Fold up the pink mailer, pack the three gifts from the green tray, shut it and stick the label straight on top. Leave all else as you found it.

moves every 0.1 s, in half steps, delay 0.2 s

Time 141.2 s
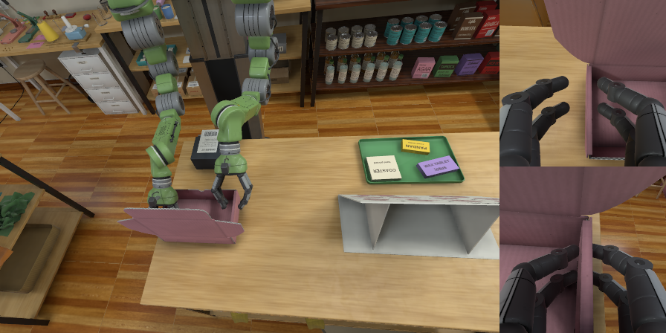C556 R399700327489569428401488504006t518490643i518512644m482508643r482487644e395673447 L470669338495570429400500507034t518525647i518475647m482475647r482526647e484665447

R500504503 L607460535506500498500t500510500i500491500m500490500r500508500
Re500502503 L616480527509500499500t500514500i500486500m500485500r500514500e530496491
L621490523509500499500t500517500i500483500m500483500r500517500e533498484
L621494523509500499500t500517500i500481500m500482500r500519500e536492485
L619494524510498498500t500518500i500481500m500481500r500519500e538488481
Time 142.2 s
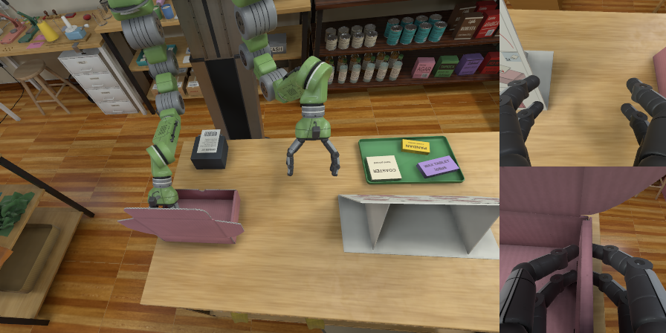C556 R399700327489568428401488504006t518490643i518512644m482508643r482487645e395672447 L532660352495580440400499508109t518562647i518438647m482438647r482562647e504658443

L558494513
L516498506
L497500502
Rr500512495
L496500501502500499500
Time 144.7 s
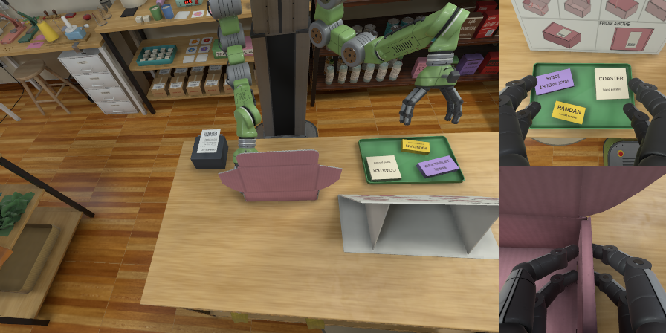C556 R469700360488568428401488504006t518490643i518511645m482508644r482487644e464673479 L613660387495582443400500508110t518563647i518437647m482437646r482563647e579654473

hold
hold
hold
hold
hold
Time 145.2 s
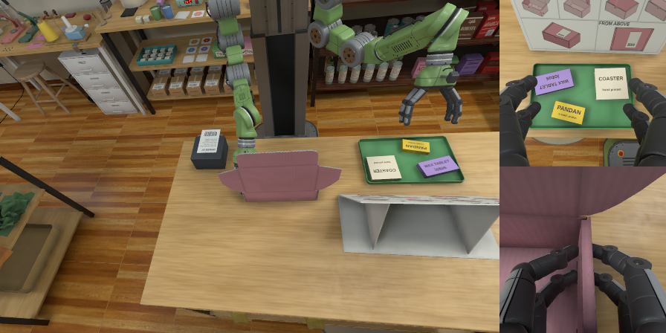C556 R468700359488568428401488504006t518490643i518511645m482509644r482487644e464673479 L612660386495582443400500508110t518563647i518437647m482437646r482563647e580654473

hold
R498498501500500500500t500502499i500495498m500497499r500506498 L481520494509532489500t500497499i500503499m500503500r500497499
Rt500501500i500499500m500499500r500501500 L464542484520564479500t500496500i500505501m500507501r500495501
Rt500499500i500501500m500501500r500499500 L458550478525578473500t500498500i500500499m500502501r500499500
R498500501t500498500i500501500m500502500r500499500 L455550478525580473500t500499500i500503500m500504500r500497500
Rt500497500i500502500m500502500r500498500 L455548480523580474500t500495501i500509501m500509501r500491501
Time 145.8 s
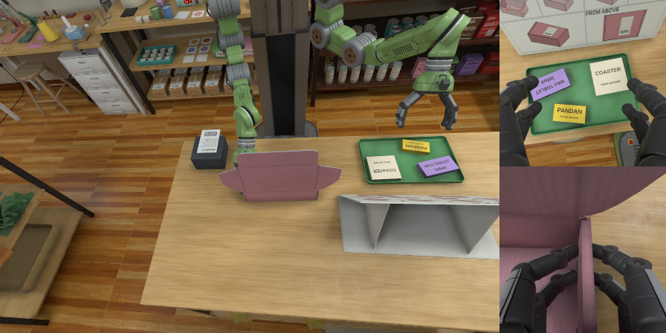C556 R468700359489569428401488504007t518489644i518512645m482509644r482486645e464673479 L607666384488588454407507537104t518560647i518440647m482441647r482560647e580652467

Rt500497500i500503500m500503500r500497500 L455548480523578474500t501500500i500502500m500501500r500499500
Rt500492501i500509500m500510501r500491500e500502500 L454548479523578474500t500501500i500498500m500496500r500503500e478478452
R500496503499500498500t500491502i500509501m500511502r500489501e500504500 L454550479525578473500t500503499i500495499m500494499r500505499e472474453
R500478510495502486500t500492502i500508501m500510502r500490502e494500512 L452550480524578471500r500503499
R499454520492502474500t500495502i500505501m500507501r500496501e495500511 L454548483522572475500e466496458
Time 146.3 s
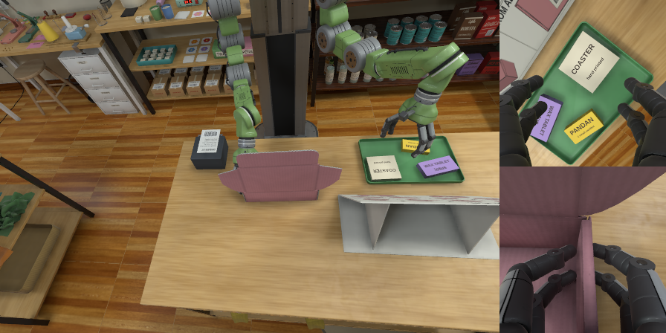C556 R468700359488569428401488504019t518483644i518518645m482516645r482481645e464673479 L596680379488598485460509591101t519559647i518442647m482442647r482558647e576647454

R497424531496500481500t500497501m500504501e492504510 L472526491511546485500e478494476
R495404542503500493500r500501500 L488508501504516495500
R483398553509500499500
R465400558509500499500
R436414559507500500500 L501498502
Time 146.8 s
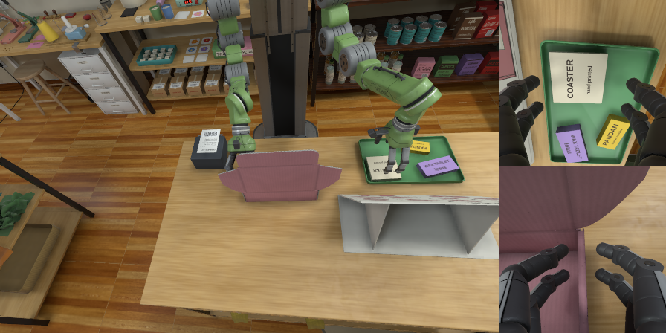C556 R468683366496568427400500505033t518476646i518524646m482525647r482475646e463671483 L588688376500600501502499600104t518560646i518440647m482440647r482560647e571646449

R416426554503498500500t500497500i500503500m500503500r500497500
R421438538499486506500
R441446517495470511500t500497500i500503500m500503500
R463458489492450513500
R481468469488436518500
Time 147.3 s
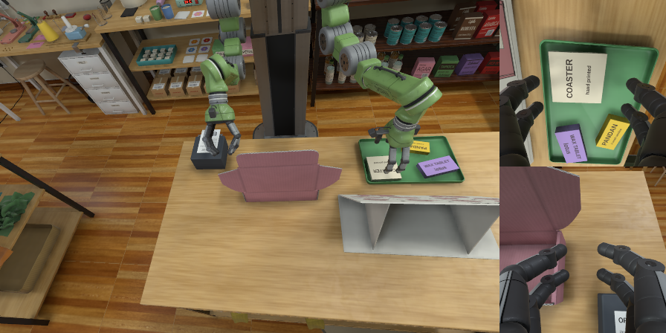C556 R452663379500570428400498498038t518473646i518527646m482527647r482473646e457665485 L589688376500600500501500600104t518560646i518440647m482440647r482560647e572646449

R490472461487430519500
R491472460487428519500
R490470461485428520500
R490470461484428519500
R491470460485428517500
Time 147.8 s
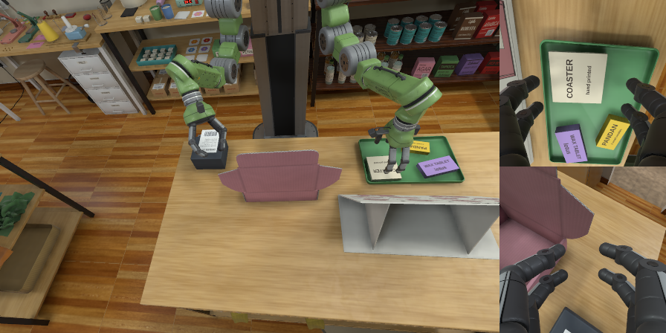C556 R448655370533565431420480443040t518472646i518528646m482528647r482472646e447658471 L589688376500600500501500600104t518560646i518440647m482440647r482560647e572646449

R493472461485434517500
R496480476491460511500e476450456 Le500502497
R499490496495486503500
L501498504
hold
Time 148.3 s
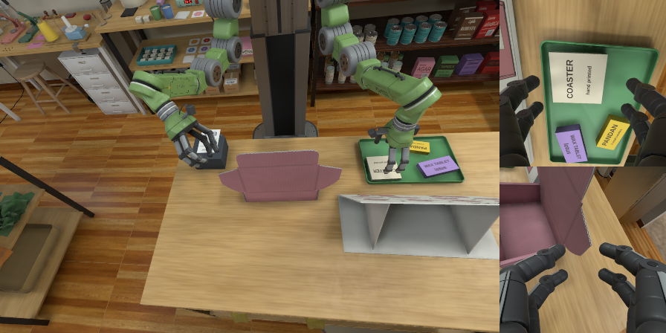C556 R447649361556565448462464415040t518472646i518528646m482528647r482472646e438645457 L588688376500600500501500600104t518560646i518440647m482440647r482560647e572646449

R501496502
hold
L500512500
L502536503500502500500
L502548506
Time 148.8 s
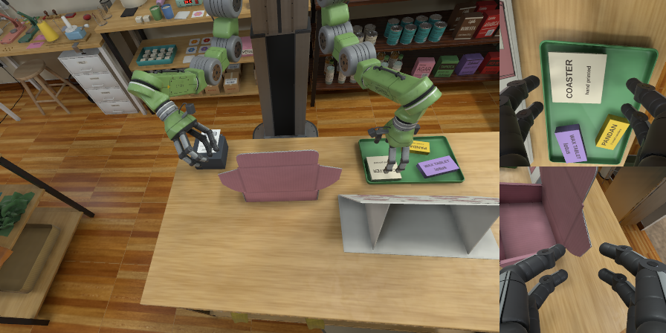C556 R447649361556564447462464415040t518472646i518528646m482528647r482472646e439645457 L589689376500600500501500600104t518560646i518440647m482440647r482560647e572647449

L502546506
L501538504
L501530504
L500518507
L499508513
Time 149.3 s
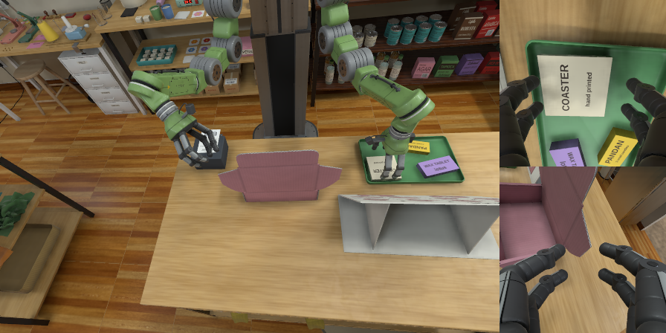C556 R447649361556564447461464415040t518472646i518528646m482528647r482472646e439645457 L589700377500600501502499600104t518560646i518440647m482440647r482560647e571653450

L499504520
L500504522
L501496519
L501486509502500499500i500502501m500502501
L502476499m500502501
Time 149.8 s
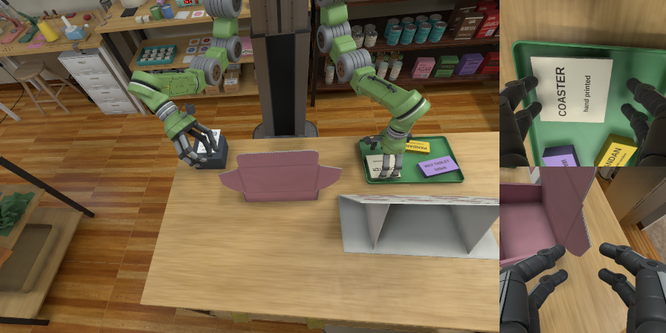C556 R447649362556564447461464415040t518472646i518528646m482528647r482472646e439645457 L589701380500600500502500600105t518560646i518439646m482439646r482560647e571655454

L499472488
L498480490
L499490496
hold
hold
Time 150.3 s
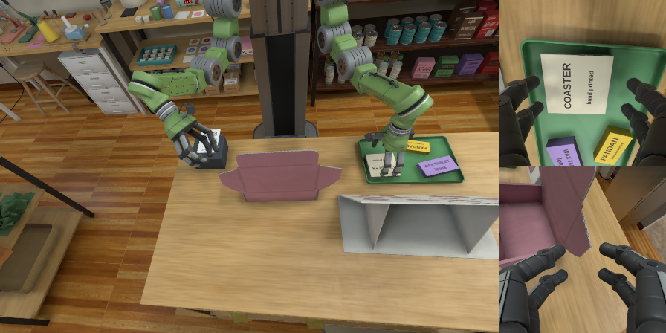C556 R447649361556564447461464415040t518472646i518528646m482528647r482472646e439645457 L589696378500600500502500600104t518560646i518440647m482440647r482560647e571652451

L500498503m500499500
L498506501
L498520497
L498530494
L500530497
L501522502
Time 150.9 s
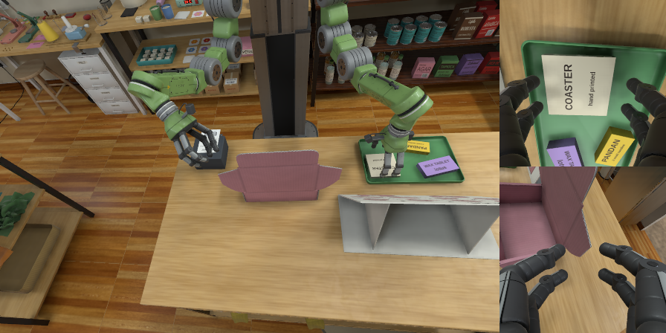C556 R447649361556564447461464415040t518472646i518528646m482528647r482472646e439645457 L589700377500600500502500600104t518560646i518440647m482440647r482560647e571653451

L501510504
hold
hold
Lt500494500i500504500m500504500r500494500
Lt500489500i500510500m500510500r500490500
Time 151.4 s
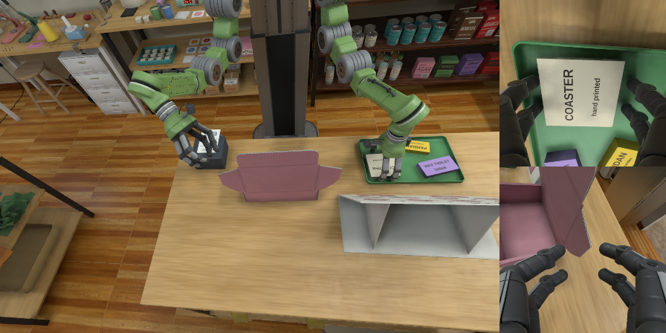C556 R447649362556564447461464415040t518472646i518528646m482528647r482472646e439645457 L589703377500600500502500600104t518560646i518440647m482440647r482560647e571655451

Lt500497501i500504501m500504501r500496501
Lt500495501i500509501m500509501r500491501
Lt500491501i500515501m500515501r500485501
Lt500489500i500517500m500517500r500483500
L500490503
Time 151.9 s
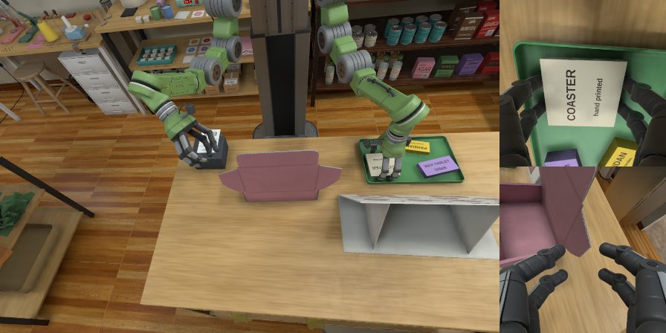C556 R447649361556564447461464415040t518472646i518528646m482528647r482472646e439645457 L589703377500600500502500600090t518553647i518447648m482446648r482552647e571655451

L500470503
L500446500
L501428502
L500418503
L500416503
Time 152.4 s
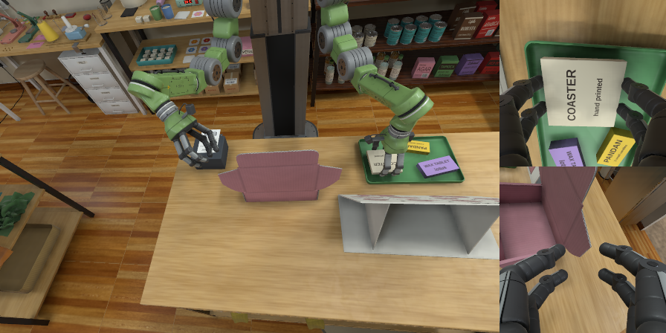C556 R447649361556564447461464415040t518472646i518528646m482528647r482472646e439645457 L589693377500600500502500600089t518553647i518447647m482447647r482552647e571649450

L500434503
L500468503
hold
L501498502
hold
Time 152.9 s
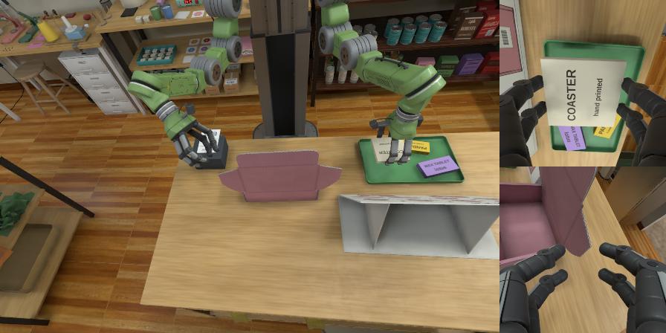C556 R447649361556564447461464415040t518472646i518528646m482528647r482472646e439645457 L589680377500600500502500600089t518553647i518447647m482447647r482552647e571640449

L472498498500522500500
L422494489500560500500
L384492481500588500500
L370490478500596500500
L369492479501596502500
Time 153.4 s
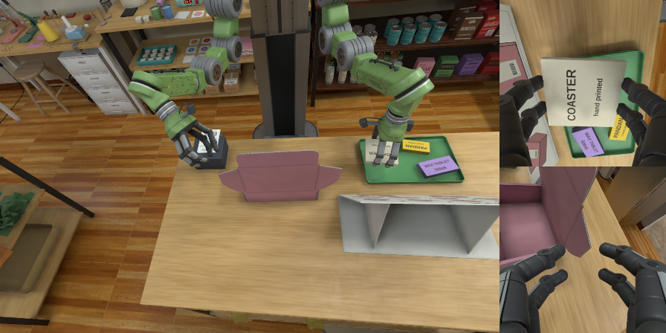C556 R447649361556564447461464415040t518472646i518528646m482528647r482472646e439645457 L571680374501600500547500588089t518553647i518447647m482447647r482552647e565641448

L373490479500596503500
L375492482498590501500
L374494488498576501500
L373496496500558500500
L372498501501540502500
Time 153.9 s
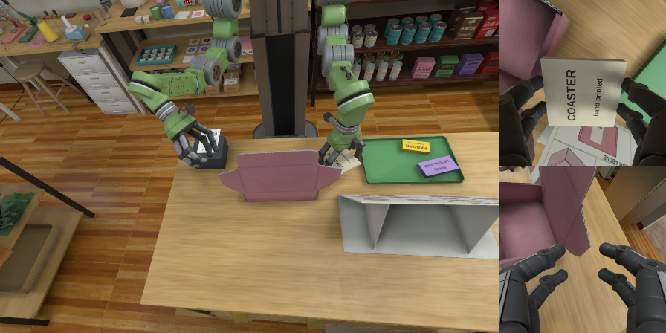C556 R447649361556564447461464415040t518472646i518528646m482528647r482472646e439645457 L537678369501600500596499529089t518553647i518447647m482447647r482552647e550640442

L371498507500530503500
L371498507498526501500
L376502508498524501500
L384508508498522501500
L402524507500516503500
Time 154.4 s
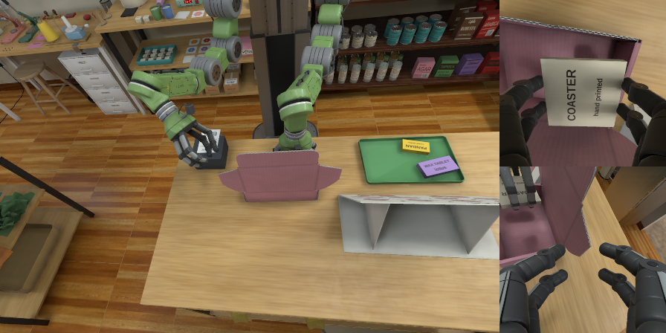C556 R447649361556564447461464415040t518472646i518528646m482528647r482472646e439645457 L506679370501600500600499504089t518553647i518447647m482447647r482552647e533637439

L430544505
L462562502
L488574501
L501570502
L505554504
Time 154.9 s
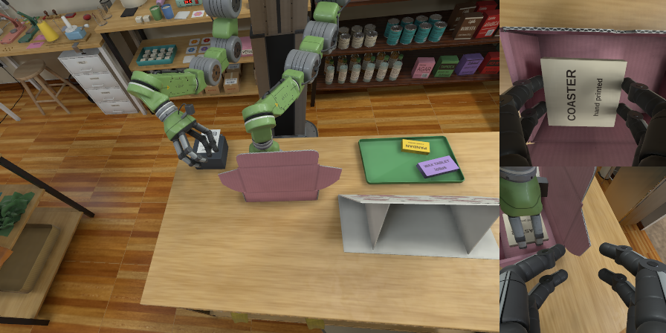C556 R447649361556564447461464415040t518472646i518528646m482528647r482472646e439645457 L489692370500600501600500496089t518553647i518447647m482447647r482552647e524640438

L504538502
L504534502
L504526502t500495500i500507500m500507500r500492500
Lt500499500i500500501m500500501r500500501
Lt500501500i500499500m500499500r500501500
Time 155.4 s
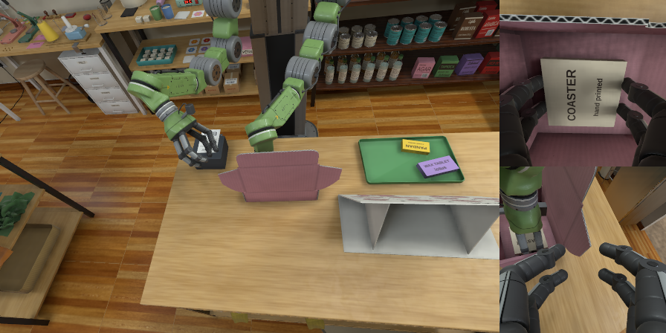C556 R447649361556564447461464415040t518472646i518528646m482528647r482472646e439645457 L489703370500600500600500497090t518553647i518447647m482447647r482553647e525646439

Lt500502500i500499500m500499500r500502500
Lt500502500i500499500m500499500r500502500
Lt500503500i500498500m500498500r500503500
Lt500505500i500494500m500494500r500505500
Li500495500m500493500r500506500
Li500498499m500493499r500505499
Li500500499m500498499r500504499
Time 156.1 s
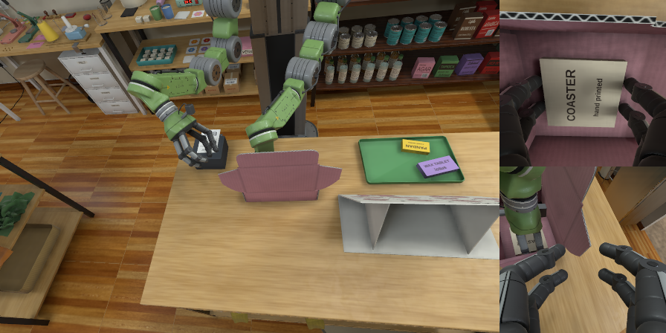C556 R447649361556564447461464415040t518472646i518528646m482528647r482472646e439645457 L489703370500600500600500497103t518559647i518440648m482440648r482559647e525646439

L502484503m500502499r500501499
L502456503r500499500
L502424503
L504396502
L530400501500498500500t500495500i500505500m500505500r500494500
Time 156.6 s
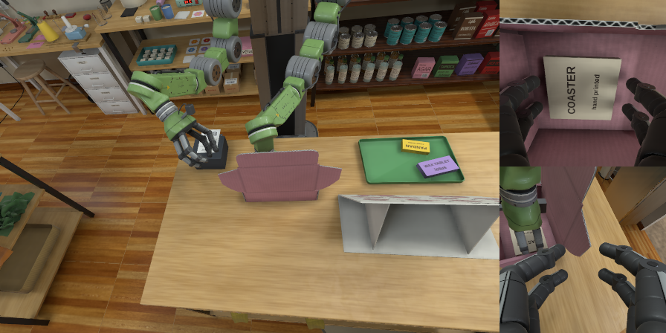C556 R447649361556564447461464415040t518472646i518528646m482528647r482472646e439645457 L489695371500600500600500497103t518560647i518441647m482440646r482561647e525643439

L579432501500496500500t500489500i500511500m500511500r500489500
L616466502502488499500t500489500i500512500m500512500r500488500
L630484505504478499500t500492500i500512500m500512500r500488500
L632494508504470499500t500496500i500511500m500511500r500489500
L631496509504468499500t500496500i500505500m500505500r500495500
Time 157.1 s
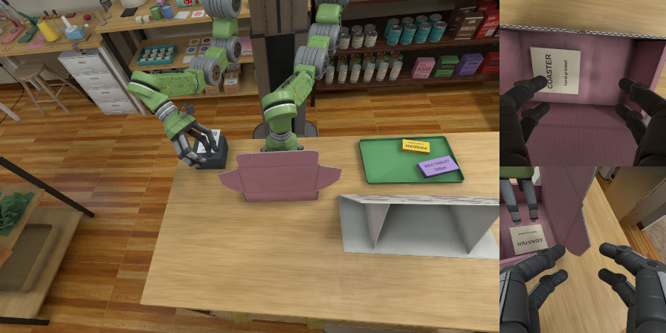C556 R447649361556564447461464415040t518472646i518528646m482528647r482472646e439645457 L509679370500600500600500505080t518549647i518452647m482452646r482548647e536637440

L629496507504468499500t500495500i500504500m500505500r500495500
L628496506504466499500t500501500m500501500r500499500
L628500506503462500500t500500499i500508500m500508500r500492500
L630502505504454502500t500499500i500501500m500501500r500498500
L629504503502450503500t500496500
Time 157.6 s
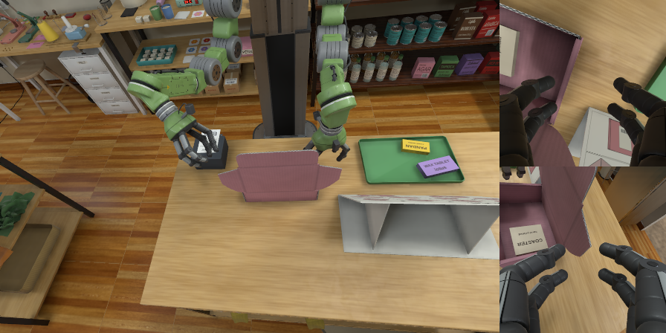C556 R447649361556564447461464415040t518472646i518528646m482528647r482472646e439645457 L543679372498600503593501536070t518546647i518460647m482460646r482541647e552637444

L628502501502448503500t500499500i500499500m500499500r500501500
L629504503504448502500t500496499i500506499m500507499r500494499
L629502503502448503500t500498500i500499500m500499500r500501500
L626504502502450503500t500497500m500498500
L624504504502450503500e561496487
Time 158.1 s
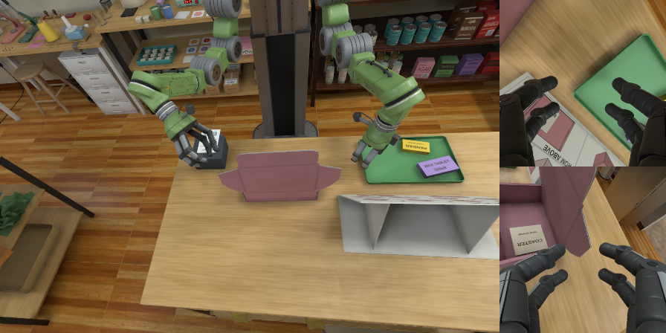C556 R447649361556564447461464415040t518472646i518528646m482528647r482472646e439645457 L577680372493600504566502575061t518541646i518464646m482464646r482536646e569634444

Re499502496 L624502504502448503500e566500483
L626502502501448502500
L626502502501448502500
L624504504502450503500
L614510503502446503500
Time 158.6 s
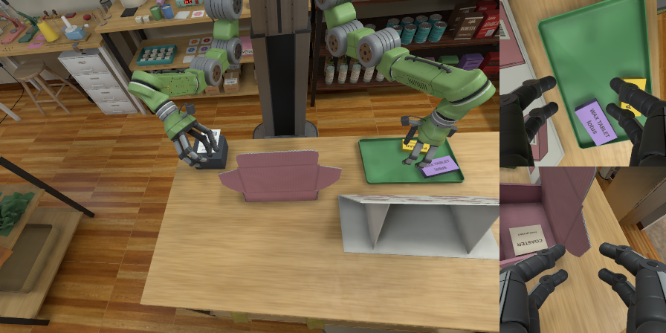C556 R447649361556564447461464415040t518472646i518528646m482528647r482472646e438646457 L611681372487599502524501597064t518540646i518460647m482460646r482539647e587631440

L596522504500438503500
L563526503498446501500
L526514502
L501502502499494498500
hold
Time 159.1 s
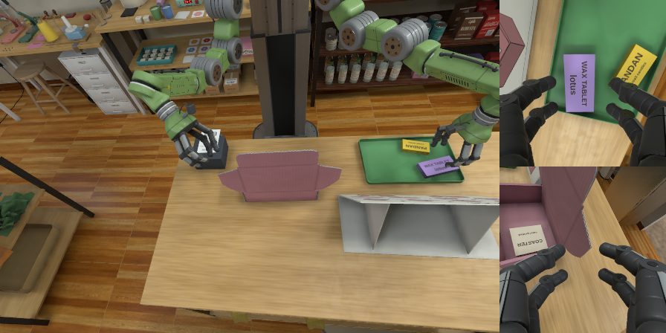C556 R448649361556564447462464415040t518472646i518528646m482528647r482472646e438646457 L632686372484599497481500598064t518540646i518460647m482460646r482540647e600627439

hold
L498496501
L500502503
L498530501
L498556501
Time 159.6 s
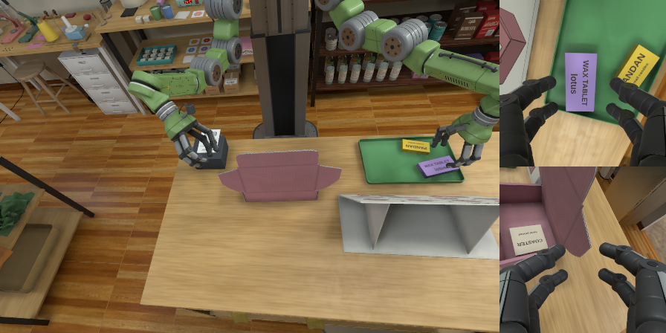C556 R447649361556564447461464415040t518472646i518528646m482528647r482472646e438646457 L632686372485599497481500598064t518540646i518460647m482460646r482540647e600627439

L498558501
L498546501
L497538502
L498534504
L498520504
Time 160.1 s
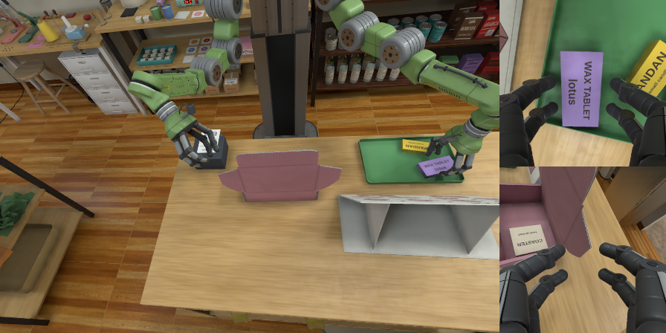C556 R447649361556564447461464415040t518472646i518528646m482528647r482472646e438646457 L632700371484599497481500598064t518540646i518460647m482460646r482540647e600634439

hold
hold
Lt500497500i500503500m500503500r500497500
Lt500492500i500508500m500508500r500492500
Lt500498500i500503500m500503500r500497500
Lt500495499i500508499m500508499r500491499
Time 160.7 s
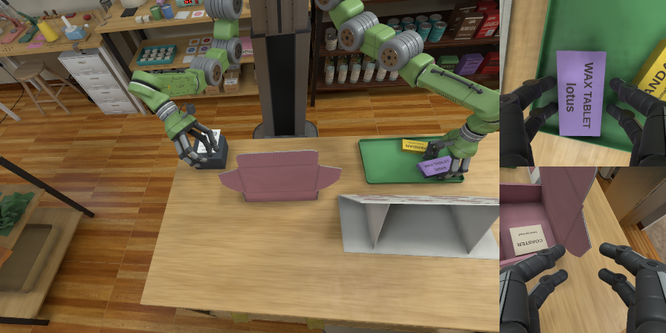C556 R447649361556564447461464415040t518472646i518528646m482528647r482472646e438646457 L632702371485599497481500598058t518537646i518462647m482462646r482538647e600636439

Lt500490498i500515497m500515497r500485497
Lt500487497i500518496m500518496r500481496
L500494503t500488498
L500478503t500489498m500516497
L500458503
L498436504
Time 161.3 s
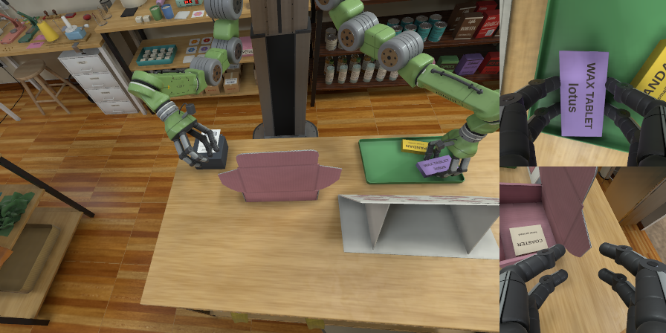C556 R447649361556564447461464415040t518472646i518528646m482528647r482472646e438646457 L632701371485599497481500598049t518533646i518467646m482467646r482533646e600635439

L497420502
L497414502
L498420504
L498450504
L498480504
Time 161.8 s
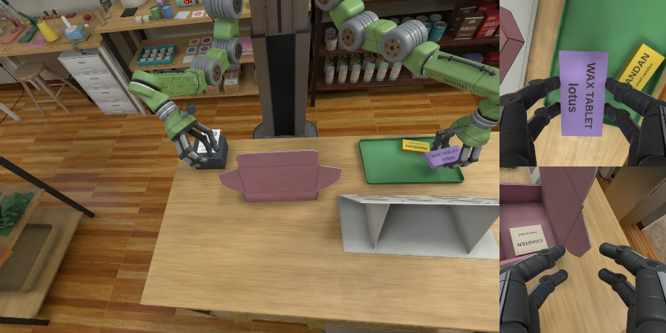C556 R447649361556564447461464415040t518472646i518528646m482528647r482472646e438646457 L632682371485599497481500598049t518533646i518467646m482467646r482533646e600624439

hold
hold
hold
hold
hold
L496498505
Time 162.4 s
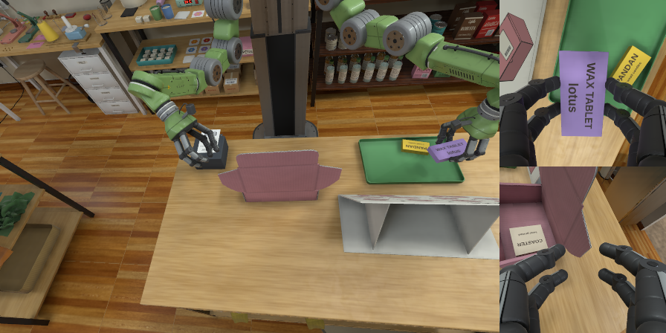C556 R447649361556564447461464415040t518472646i518528646m482528647r482472646e438646457 L632680371485599497481500598049t518533646i518467646m482467646r482533646e600622439

hold
hold
hold
Re500498497 L446496499500502500500e470532502
L392494499500506500500
L368494499500508500500
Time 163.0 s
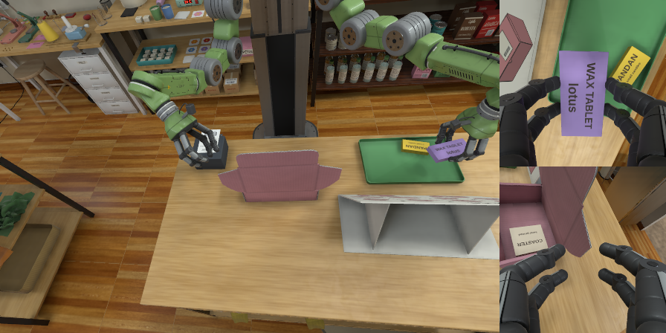C556 R448649361556564447462464415040t518472646i518528646m482528647r482472646e439646457 L628680371484599497481500598049t518533646i518467646m482467646r482533646e597625439

R495498503500500500500 L368490499500508500500
L368494499501508502500
L370494498501508502500
L372496499501508502500
L372496499501508502500
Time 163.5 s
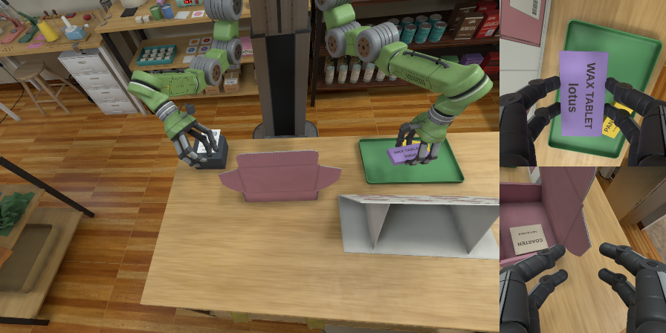C556 R447649362556564447462464415040t518472646i518528646m482528647r482472646e439645457 L594679370485599498488501599049t518533646i518467646m482467646r482533646e579629444

L371494497501508502500
L370494498500508500500
L372494499500506500500
L375494499501506502500
L375496499501508502500
